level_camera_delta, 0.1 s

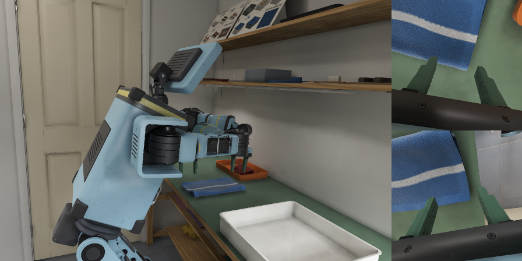R -20 440 1298, 5 99 13, -92 10 -38, 63. L 239 433 1358, -10 99 -6, 91 12 40, 59. Base. Camera 1341, 1 17 99, 100 -4 0

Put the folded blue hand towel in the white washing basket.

R500506499499500500500 L498507504500500500500
